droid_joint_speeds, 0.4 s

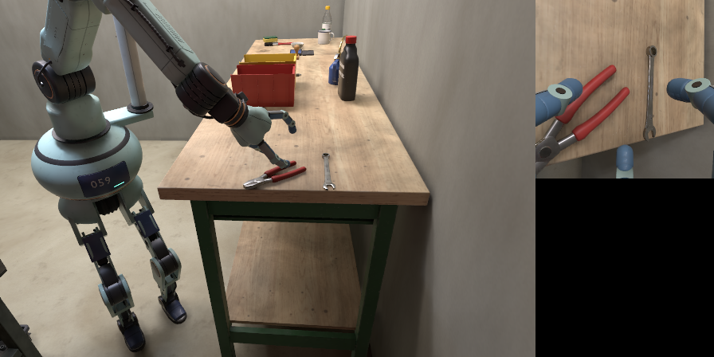R joints -14 34 89 58 50 -51, 533 313 82, 5 70 -71, 89 29 35, 84, tips 0 -50 147, 43 25 147, -43 25 147. Torso joints 262. Camera 1078 -158 446, -66 52 -53, 64 77 -4

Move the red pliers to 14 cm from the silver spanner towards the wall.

[0.01, 0.11, 0.03, 0.10, -0.06, -0.16, 0.41, 0.000, 0.000, 0.000, 0.000, 0.000, 0.000, 0.000, 0.000, 0.000, 0.000]
